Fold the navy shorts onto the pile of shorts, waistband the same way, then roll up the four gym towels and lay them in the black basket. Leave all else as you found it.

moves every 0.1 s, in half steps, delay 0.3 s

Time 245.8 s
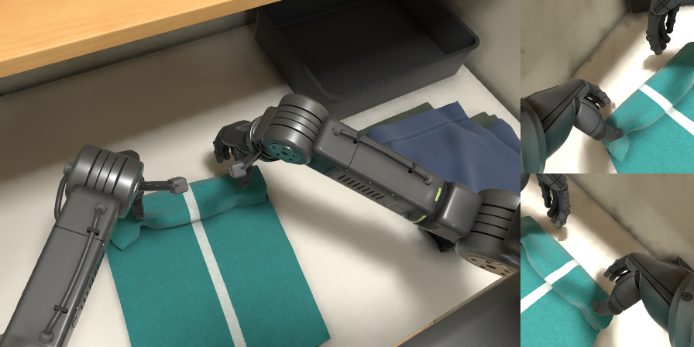C557 R511666359497599487447510584048t512509604i517569606m504570605r489570602l477572592e595630317 L475666345511599493524490403049t512491605i517430606m503430605r490430602l477428592e461622251

hold
L502498498
R502500500t500503500i500498499m500498500r500497500l500498500 L502500498t500498500i500502500m500503500r500503500l500502500
R500506504498500498500t500506500i500498500m500499500l500497500 L500504504500502500500t500495500m500501500l500503500
R498512510t501517498i500492499m500496500 L496512510496502500500t501481497i500509499m500505499
R494522514494502496500t500503500i500498500m500499500 L494522516494504498500t500497500i500501500m500501500
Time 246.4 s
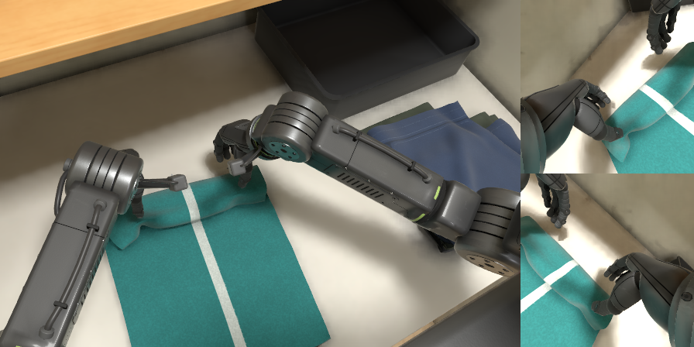C557 R511666359498599486447511584048t512509604i517569606m504569605r489570602l477572592e595630317 L475666345511599492524489403049t512491605i517430606m503430605r490430602l477428592e461622252

R492532518492502496500t500496500i500501500m500499500 L492532520490506498500t500503500m500501500
R494540514490502494500 L494538516488506498500i500497500
R498544508490500494500e480490514 L498542510488506498500
R500542502490500494500e484490518 L500540504488504498500
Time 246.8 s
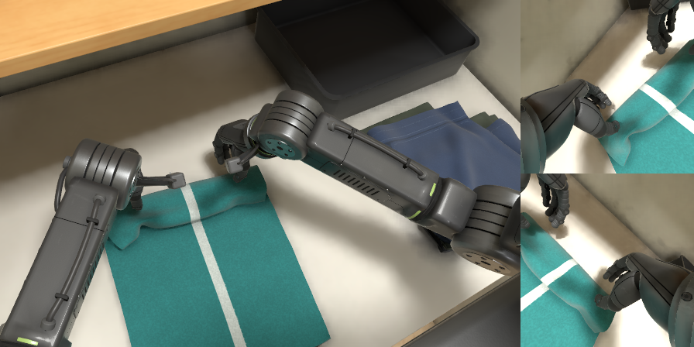C557 R510669361499599484448513584034t513519604i517564605m504567605r489567602l477569592e593629318 L474669346512599490522487403035t513481604i517435605m503433605r490433602l477431592e461622253

R500536500490500494500e488488520 L502538500488502498500
R500528500492500496500e490490522 L502530498490500498500
R502522500494498496500e494490520 L500522498
R502512500 L500512498
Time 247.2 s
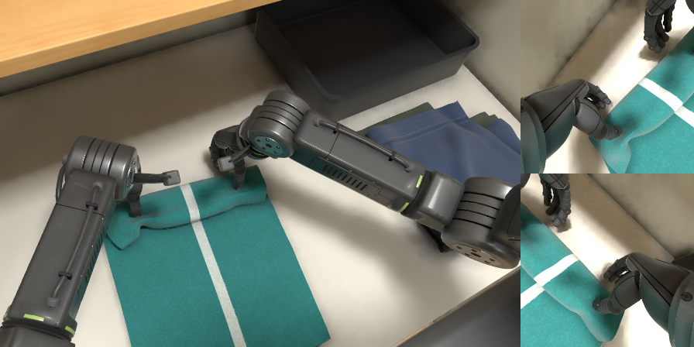C557 R510676362503598478449520583042t513512604i517567605m504567605r489567602l477569592e590628320 L474676348513598482519480404042t512488604i517433605m503433605r490433602l477431592e463621258

R502506500 L500506498498500500500
hold
hold
Rm500500501 Lm500500501
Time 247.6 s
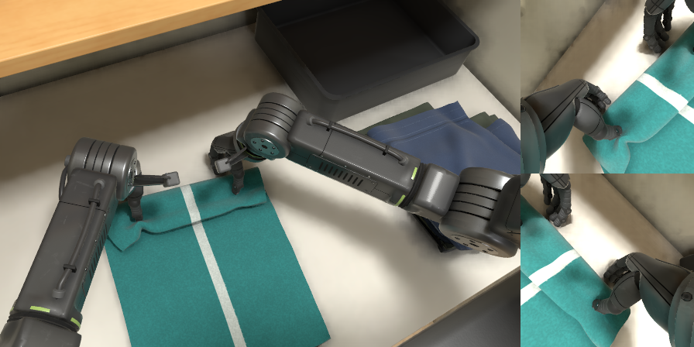C557 R510679362505597475448524582043t513512604i517567605m504567605r489567602l477569592e589627323 L474679348514597479519476405042t513488604i517433605m503433605r490433602l477431592e464621261

Rt500500501
Rt500505500i500495500m500496500r500495500l500496500 Lt500495500i500505500m500504501r500505500l500503500
Rm500495500 Lm500505500
Ri500495500m500495500r500495500l500496500 L502502498t500495500i500505500m500505500r500505500l500503500
Rt500504500i500495500m500495500r500495500l500496500 Lt500495500i500505500m500505500r500505500l500503500
Rt500504500i500495500m500495500r500495500l500496500 Li500505500m500505500r500505500l500503500
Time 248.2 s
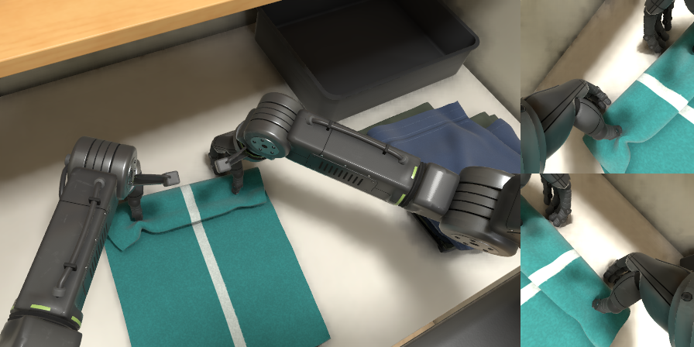C557 R510679362505597475448524582039t513513605i517565605m504565605r489565602l477567592e589627323 L474679348514597478519476405039t513487605i517436605m503435605r490435602l477433592e464621261

Rt500504500i500495500m500495500r500495500l500496500 Lt500495500i500505500m500505500r500504500l500503500
Rt500504500i500495500m500495500r500495500l500495500 Lt500495500i500505500m500505500r500504500l500504500
Rt500504500i500495500m500495500r500495500l500495500 Lt500494500i500505500m500505500r500504500
Rt500504500i500495500m500495500r500495500l501494500 Lt500494500i500505500m500505500r500504500l500504500
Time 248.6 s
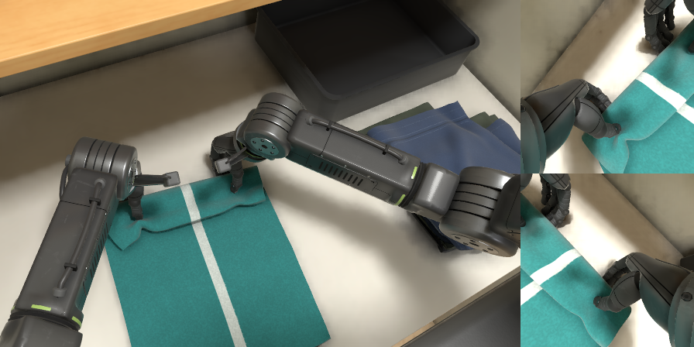C557 R510679362505597475448524582029t513517604i517558605m504558605r489559602l476562592e589627323 L474679348514597478519476405030t513484605i517442605m503442605r490441602l477436592e464621261

Rt500505500i500495500m500495500r500495500l501494500 Lt500492500i500506500m500505500r500504500l500505500
Rt500505500i500495500m500495500r500495500l500494500 L500500500t500497499i500506500m500506500r500504500
Rt500506500i500494500m500495500r500495500l500494500 Li500507500m500506500r500504500l500505500
R500500500t500506500i500494500m500495500r500495500l500494500 Li500508499m500507499r500505500l500506500
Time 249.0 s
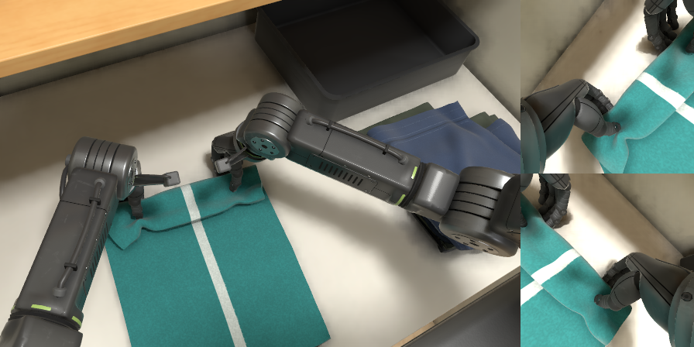C557 R510679362505597475448524582020t513520605i517553605m504552605r489553602l477555592e589627323 L474679348514597478519476405023t513483605i517447606m503447606r490446602l477441592e464621261

Rt499507500i500493500m500495500r500495500l500494500 Li500509499m500508499r500505500l500506500
Rt500505499i500493499m500494499r500495500l500494500 Li500509499m500508499r500505500l500506500
R502500500t500504499i500491498m500494499r500495500l500494500 Lt500496500i500509498m500508499r500505500l500506500
Rm500493499r500494500l500495499 Lm500508499r500505500l500506500
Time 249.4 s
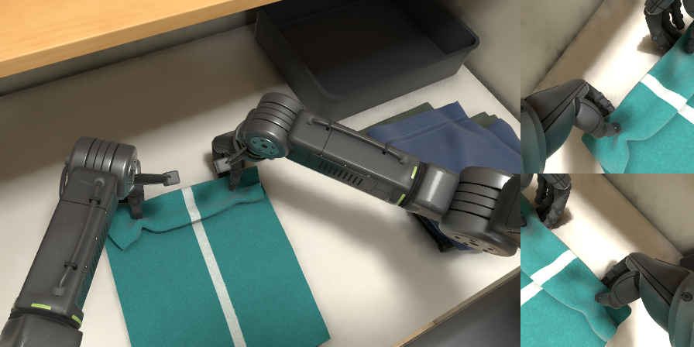C557 R510679362505597475448524582013t513522605i517548606m504547606r489547602l477548592e589627323 L474679348514597478519476405020t513484605i517452606m503451606r490451602l477447592e465621261

Rm500493499 Lt500486498i499506498m501505497r500507500l500508499
Rt500517496i499494498m500497498 Lt502468490i498514493m501510494
Rt503534488i498485493m501493495 Lt505455479i497521488m502514491
Rt505546476i497478488m501489492 Lt505456477i497522487m502513493
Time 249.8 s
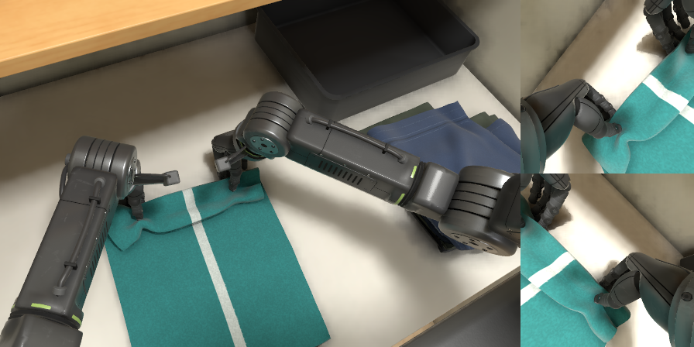C557 R510679362505597475448524582010t513520606i518543606m503543606r489541603l476541592e589627323 L474679348514597478519476405015t513485605i518459605m503457608r490457602l476455592e465621261

Rt506547473i497476486m501487492
Rm500486492r501498499 Li496523486m502513493
Ri496476486 Lt505458476m502514492
Rt506545473m502485492 Lt505457476
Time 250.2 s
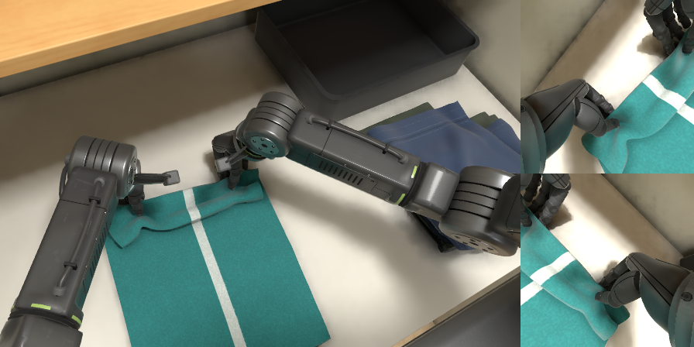C557 R510679362505597475448524582005t513524605i518542605m504543606r489540603l476540591e589627323 L474679348514597478519476405004t514477604i518460605m503460605r489461603l476460591e464621261

R500500498 L500502498502500500500
R502492496506502504500i496475485 L502494496508500502500
R504482494512502508500t506546472 L502486494514498504500t505457475
R506470490522504512500 L504472488524498506500
R508460484528504516500m503485491 L506462482532496506500i496524485
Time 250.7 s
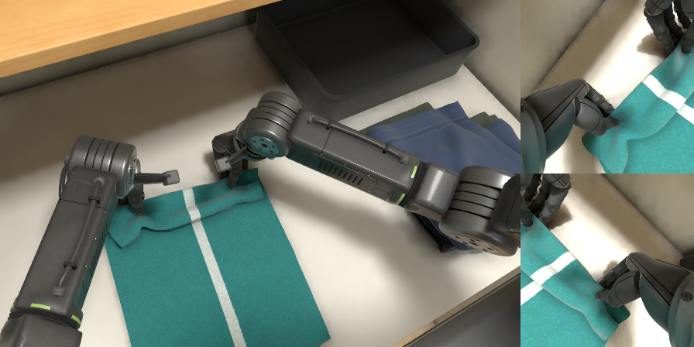C557 R510679362505597475448524582004t513525605i518542605m503543606r489541603l476540591e589626323 L474679348514597478519476405003t514476604i518460605m504460606r489461603l476460591e464621261

R510456476534504520500 L508456476538496508500
R512456472536504522500 L512456472542496508500
R514458466538504522500 L514458468544496510500e497512416
R516464464538504522500i496473485m503484491 L516462464544496510500e505512414
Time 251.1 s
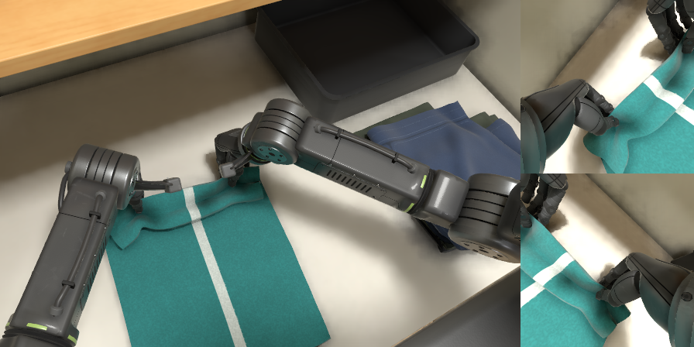C557 R510676362499599484449514585004t513526605i518542606m502543606r489541603l476540591e593628321 L474676348511599488520486403003t514475604i518459605m504460606r490461603l476460591e463623255

R516472460536504522500 L516470460542496510500t505459476
R518478458536504524500 L518478456542498508500
R518486456538504524500i496473484m503483490 L518486456542498508500
R520490454538504522500 L520492454544496508500
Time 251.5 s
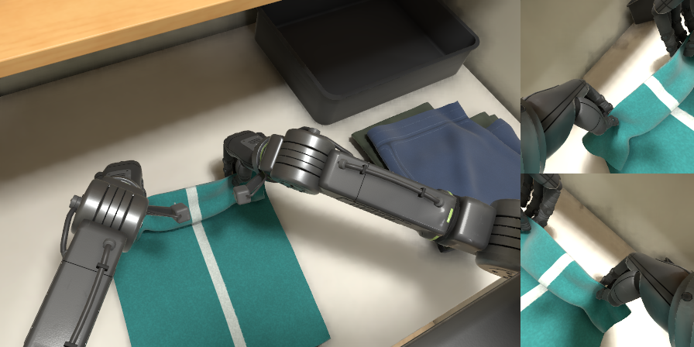C557 R512669358488599504450490586004t513527605i518543606m502543607r489541603l476540591e602631314 L475669344506599512523510403003t514474604i518458605m504459607r490461603l476460591e463625242

R518496452538504522500e539508426 L520496454544496510500
R518502452538502522500t506544473 L520500452544496510500
R520510452538502522500 L520508452542496510500
R520516452536502522500 L520516452540496510500
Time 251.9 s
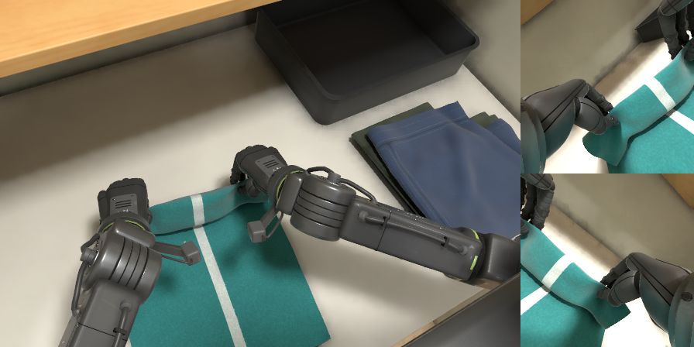C557 R514666352476594524455468583004t513528605i518544606m502544608r489542604l476540591e609633303 L478666338502594534523532408002t514473604i518457606m504459607r490461603l477460591e468627228

R518524452530502520500 L518526454534496508500
R516530456524502516500 L518532456528498508500
R512534462518502510500 L514534462520498506500
R510532470512502508500 L512534470514498504500
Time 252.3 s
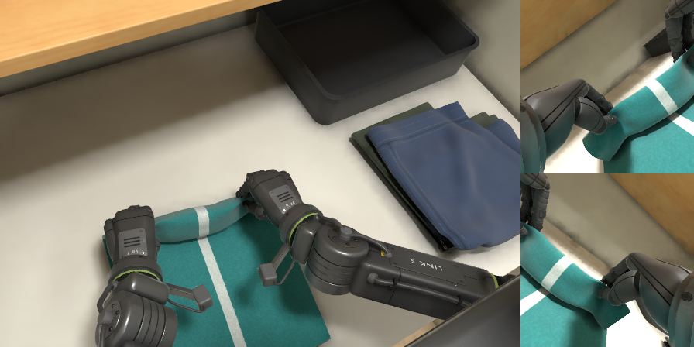C557 R517667346466584543461447575004t513529604i518545606m502545608r489542604l476540591e614633291 L480667331496584555523554419002t514472604i518456606m503458607r490461603l477460591e483631215

R508528478508500504500 L508528478
R506520484506500504500r502491495 L508522484506498502500
L506514490
R502506496
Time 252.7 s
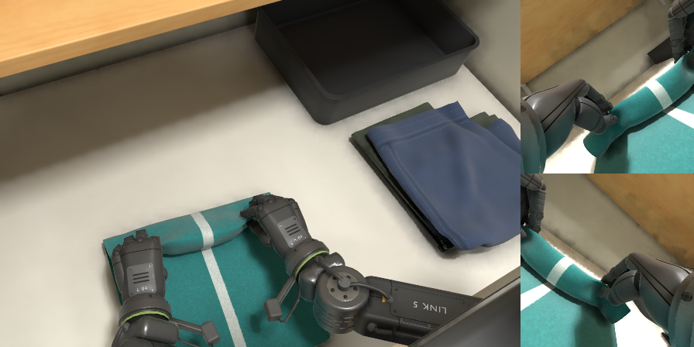C557 R519672340461576552466436569003t514530604i519546607m502546609r489542604l476540591e615633285 L483671325493576565522565427002t514471603i518456606m503458608r490461603l477460591e502632210

hold
hold
Rr503493497
hold
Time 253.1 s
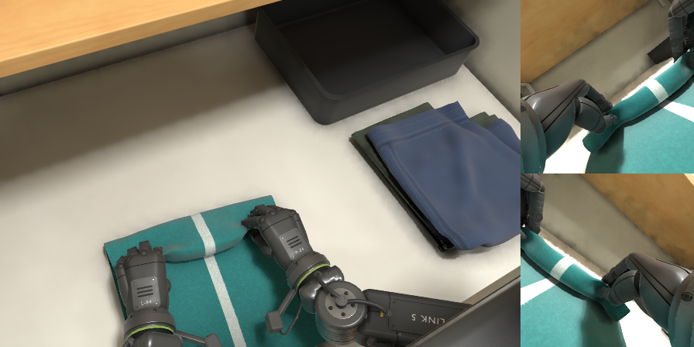C557 R520674338460574554467433567004t514530604i519546607m502546609r488540603l476540591e615633284 L484674324492574567522567429002t514471603i518456606m503458608r490461603l477460591e508632211

hold
hold
L498498500
hold
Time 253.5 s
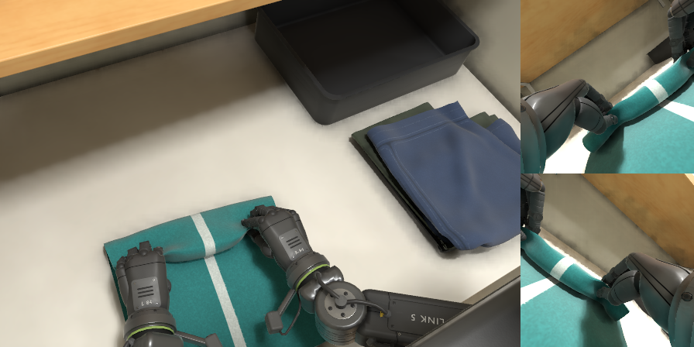C557 R520674338460574554467433567004t514530604i519546607m502546609r490540603l476540591e615633284 L484674324492574567522567429002t514471603i518456606m503458608r490461603l477460591e508632211

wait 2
R502498498496500496500t505541475r501494496l500500501 L500498500494500498500t504463478l500500501
R502496496490500494500t503530485i497482491m502491494r499502499l498507502 L502496498488502496500t502473487i498517492m500506495r499493501l498493502
R502494494482498490500t500503498i499506500m501510498r498521502l498521502 L502494496480502494500t499498499i500493500m499487498r499482502l497482503
R502492494476498486500t498481501i499520500m501522499r499526500l500527500 L502492494474502494500t499518502i500478500m500479499r500473500l500473500
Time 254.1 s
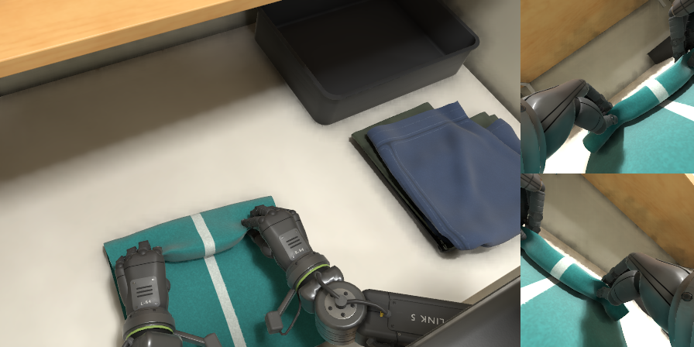C557 R520674338460574554467434567004t514530604i519546607m502546609r490540603l476540591e615633284 L483674324492574567522567429002t514471603i518456606m503458608r490461603l476460591e508632211

R502492492472496484500t498476500i498522498m502522497r500521499l502523499 L504492492470502494500t499523501i500478499m501479498r500480499
R502492492470496482500t499476500i498520497m501517497r502509498 L504492492466504492500t499522500i500479498m501483498r501489498
R502492494470496482500t500491499i499509498m501506498r501507499l502506499 L504494492466504492500t500509500i500491499m501491499r501493499l502493498
R502492494470496482500t500499500i500502500 L502494494466504492500t500502500m500496500
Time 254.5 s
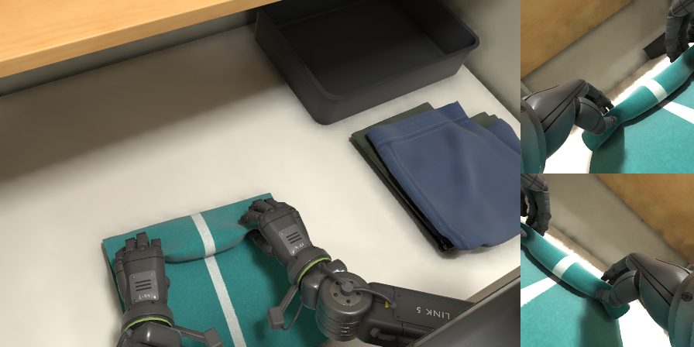C557 R520674337464581546463443573024t513522605i518558607m503560607r488561604l475563593e616633283 L484674323495581558523558422023t513478605i518443607m503442606r489440604l474439594e498631208

R502490496470496482500 L502492496466504492500t500499500e404478529
R500488498470496482500 L502488498464504492500i500501500l500499500
R498478504470496482500i500499500 L500480502464504492500t500499500
R496470510470498482500 L498470510464504492500
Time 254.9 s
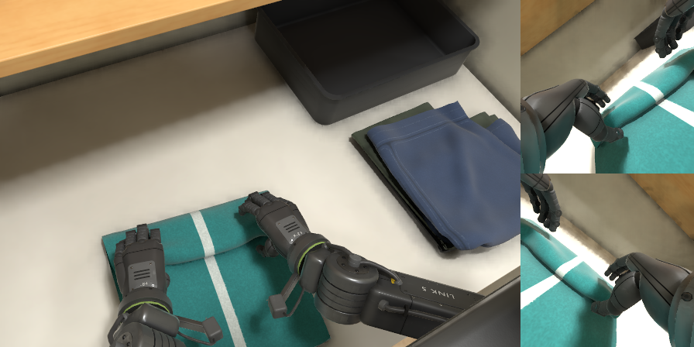C557 R521673335472591531457459581050t513508604i518571605m504571605r489570602l477572592e616633284 L484673322499590543524542412050t513492605i518429605m504430605r490431602l477429591e481628209

R492462518470498482500 L494462518466504492500
R490462526470496484500e463502562 L490462526466504494500
R484468536474496486500e459500566 L488468536470504494500
R482478544478496488500 L484478544476504494500
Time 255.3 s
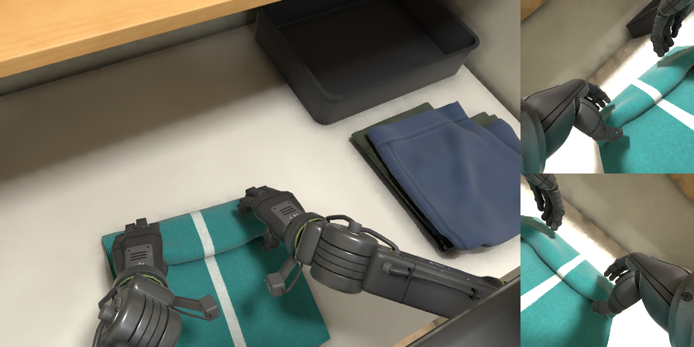C557 R520670336481597515452478585049t512509605i518570605m504570605r489571602l477572592e614633290 L484670322504597524524523406049t513491604i518430605m503430605r490430602l477428592e469625216

R482486546484498490500 L484486546482502496500
R484492542488498492500 L484490544486502496500
R488494534492500494500 L488494534
R492496526 L490496526494502498500
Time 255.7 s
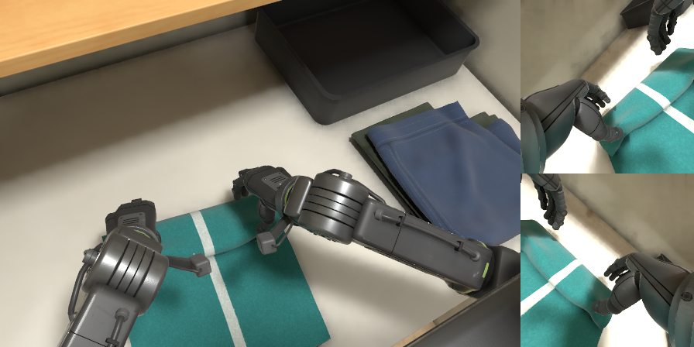C557 R518666341489599501450494586049t512509605i518570605m504570605r489571602l477572592e608634300 L482666327507599508522506403048t513491604i518430605m503430605r490430602l477428592e462624227

R496498514496500498500
L498498508498500500500
hold
hold
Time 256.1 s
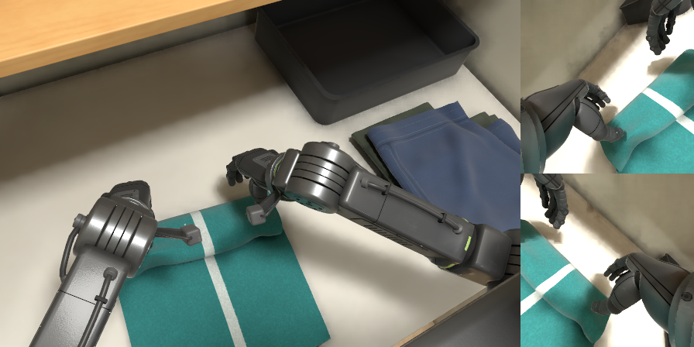C557 R516665347492600496449500586049t513509605i518570605m504570605r489571602l477572592e603633306 L480665333509600503522501402048t513491604i518430605m503430605r490430602l477428592e460624236

hold
R500500500
R500500502 L500498500
R498500504 L498498502 B498500500
R498498508 L496498506 B496500500
R496498510 L496498510 B494500500
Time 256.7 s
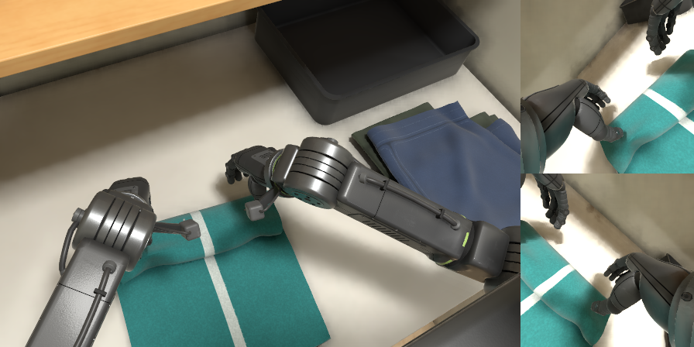C557 R516665347493600495449501586049t513509605i518570605m504570605r489571602l477572592e603633306 L480665334509600502522500402048t513491604i518430605m503430605r490430602l477428592e460624237

R494496512 L494498512 B492500500
R490498518 L492500518 B491500500
R488498520 L490500520 B490500500
R488500524 L488498524 B489500500
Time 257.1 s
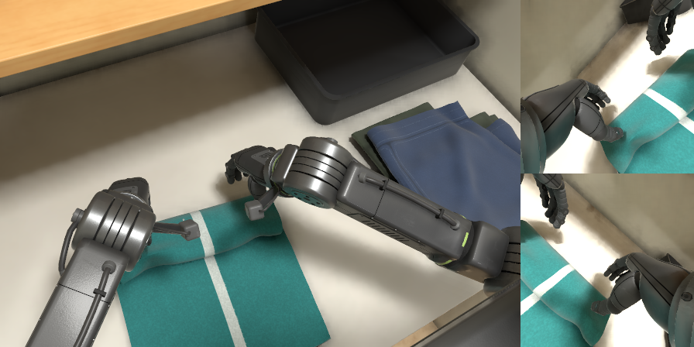C557 R516665347493600495449501586049t513509605i518570605m504570605r489571602l477572592e603633306 L479665333509600502522500402048t513491604i518430605m503430605r490430602l477428592e461623237

R486500528 L486498528 B487500500
R486498530 L484498530 B486500500
R484498530 L482498532 B485500500
R482498534 L482498534 B484500500
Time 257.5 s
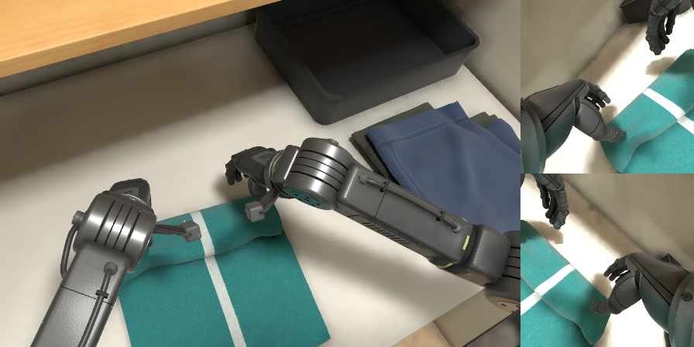C557 R516665347493600495449501586049t513509605i518570605m504570605r489571602l477572592e602632304 L480665333509600502522500402048t513491604i518430605m503430605r490430602l477428592e463623236

R480498536 L480498536 B484500500
R480498538 L480498536 B483500500
R480498538 L480498538 B483500500
R480498538 L480498538 B482500500
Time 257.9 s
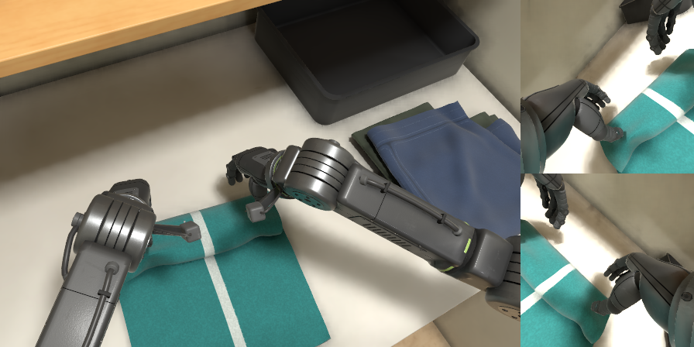C557 R516665347493600495449501586049t513509605i518570605m504570605r489571602l477572592e602632302 L480665333509600502522500402048t513491604i518430605m503430605r490430602l477428592e465623235

R480498538 L480496538 B483500500
R480498538 L480498538 B483500500
R480498538 L480498538 B483500500
R480498536 L480500538 B483500500
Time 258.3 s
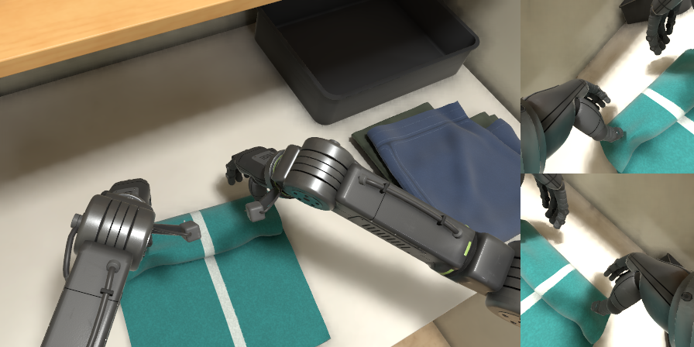C557 R516665347493600495449501586049t513509605i518570605m504570605r489571602l477572592e601630300 L480665333509600502522500402048t513491604i518430605m503430605r490430602l477428592e469621235

R480496534 L480498534 B484500500
R482498532 L482496532 B485500500
R484498532 L484498530 B486500500
R484500530 L484498530 B487500500
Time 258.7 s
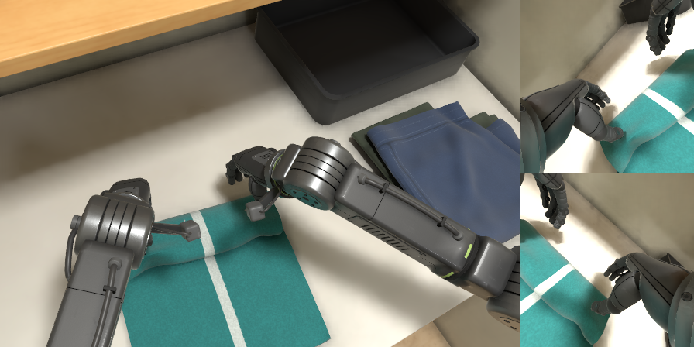C557 R516665347493600495449501586049t513509605i518570605m504570605r489571602l477572592e600628297 L480665333509600502522499402048t513491604i518430605m503430605r490430602l477428592e473620235

R486498528 L486498526 B489500500
R488498524 L488498524 B490500500
R490498520 L490498520 B491500500
R492498516 L492498516 B492500500
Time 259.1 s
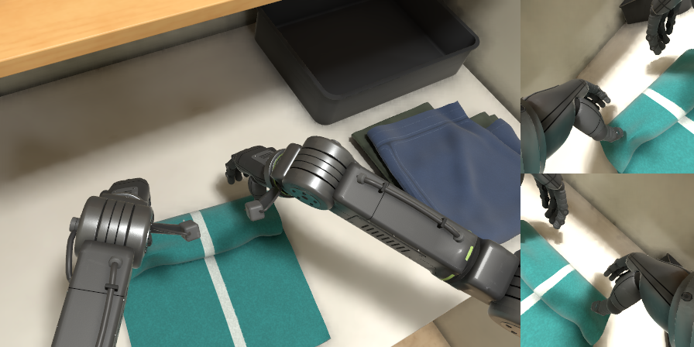C557 R516665347493600495449501586049t513509605i518570605m504570605r489571602l477572592e598626295 L480665333509600502522500402048t513491604i518430605m503430605r490430602l477428592e476618235

R494496512 L494496512 B494500500
R496498510 L494498508 B496500500
L496498506
R498500504 L498500504
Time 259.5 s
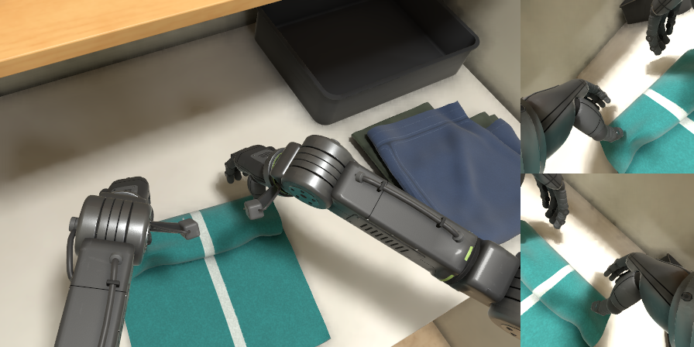C557 R516665348493600495449501586049t513509605i518570605m504570605r489571602l477572592e597625293 L479665334509600502522500402048t513491604i518430605m503430605r490430602l477428592e478617235

hold
hold
hold
R500506502494500496500i500499500m500499500r500499500 L500506502494500498500t500499500i500501500m500501500r500501500l500502500
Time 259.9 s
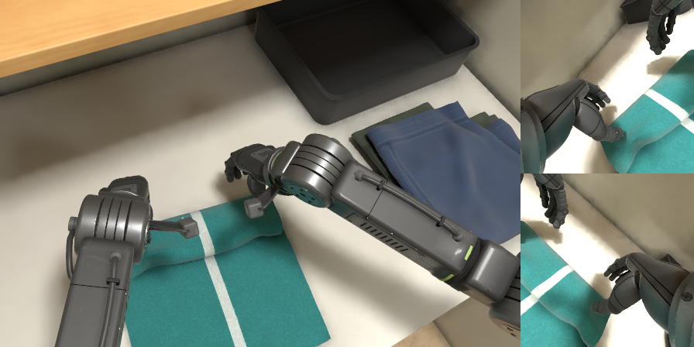C557 R515665348493600495449501586049t513509605i518570605m504570605r489571602l477572592e597624293 L479665334509600502522500402048t513491604i518430605m503430605r490430602l477428592e479616236

R498514508488498494500t500503500i500498500r500497500l500497500e482480526 L498514508488502498500t500496500i500502500r500503500l500503500
R494528512482498490500t501518497i500491499m500495499e474468538 L496528514480502496500t501484498i500508499m500504499
R496538514480498488500t500501500i500499500m499500500 L496538516476502494500t500497500i500501500m500501500
R498544512478498488500t501515497i500491499m500494499 L498544512474502494500t501487498i500508499m500505499
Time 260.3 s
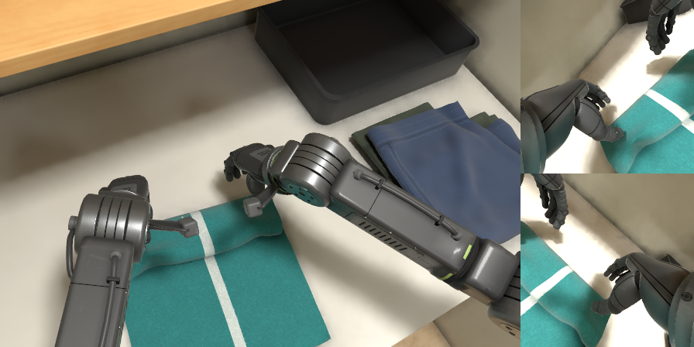C557 R515665348493600494449501586049t513509605i518570605m504570605r489570602l477572592e597624294 L479665334509600501522499402048t513491604i518430605m503430605r490430602l477429592e479616236

R500546506480498488500t500493501i500502501m500500501 L500544506478502496500t500507501i500498501m500501501
R500542502484498490500 L502542502482502498500
R500538498488498492500 L502538498486502498500
R500530498492500494500i500502500 L502530498490500498500
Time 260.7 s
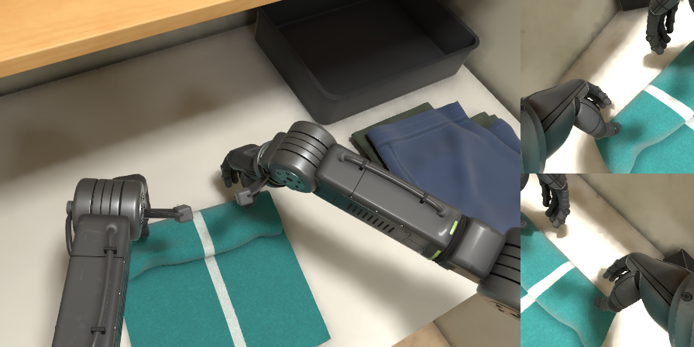C557 R514671350499599484449514585036t513517604i518564605m503567605r489568602l477569592e592619299 L478671337512599489520487403035t513482604i518435605m503433605r490433602l477431592e482612245

R500522498494500496500 L502522498494500500500
R502514498 L502512498496500500500
hold
L502502496t499500500m500499500
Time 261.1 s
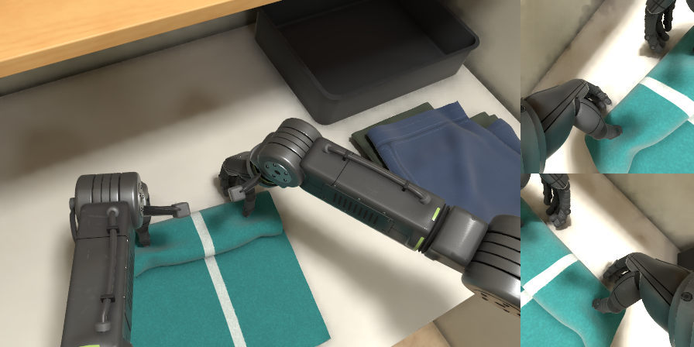C557 R514678351504597475449523583042t513512605i518566606m504567606r489568602l477569592e586616300 L478678337514597480519478404042t513488605i518434606m503433606r490433602l477431592e486609252

Rt499500500
hold
hold
R502500498t500505500i500495500m500495500r500495500l500497500 Lt500495500i500506500m500504501r500505500l500506500
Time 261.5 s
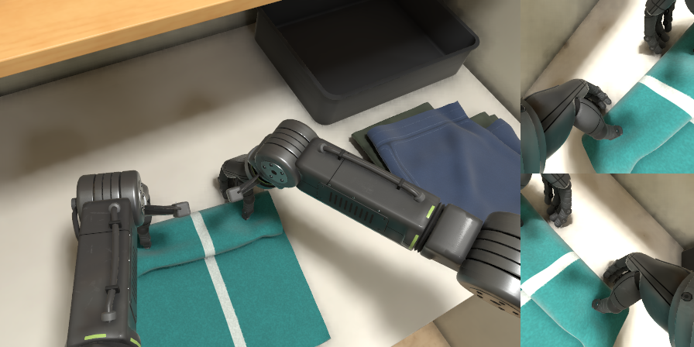C557 R514679351505596474449525582042t513512605i518567606m504567605r489568602l477569592e585615300 L478679337514597478519476405042t513489605i518434606m503434605r490433602l477431592e488608254

hold
Ri500494500m500495500r500495500l500497500 Li500506499m500505500r500505500l500505500
Rt499505500i500494500m500495500r500494500l500497500 Lt500495500i500507500m500505500r500505500l500505500
Ri500494500m500495500r500495500l500497500 L500500498t500495500i500506500m500505500r500506500l500505500
R500500500t500505500i500494500m500495500r500494500l500497500 Lt500495500i500505500m500505500r500505500l500505500
Rt500506500i500494500m500495500r500494500l500496500 Lt500493500i500506500m500505500r500506500l500505500
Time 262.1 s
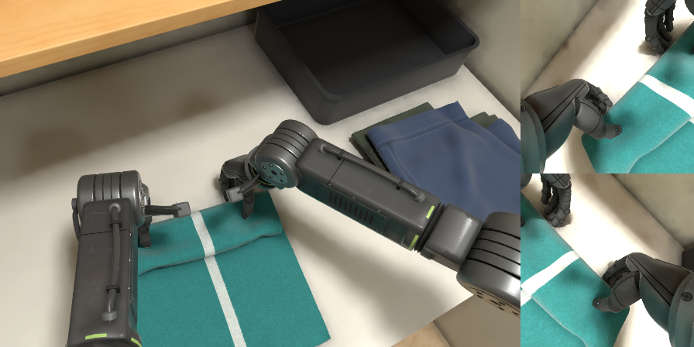C557 R514679351505596474449525582035t513514605i518562606m504562605r489563602l477566592e585615300 L478679337514597478519476405035t513486605i518439606m503438605r490438602l477437592e488608254

Rt500507499i500494499m500495500r500494500 Lt500492500i500506500m500505500r500506500l500505500
Rt500508499i500493499m500495500r500494500l500496500 Lt500492499i500506500m500505500r500506500l500505500
Rt500508499i500494500m500495500r500494500l500495500 Lt499496499i500507499m500506500r500506500l500505500
Ri500495500m500495500r500494500 Li500508499m500506500r500506500l500505500
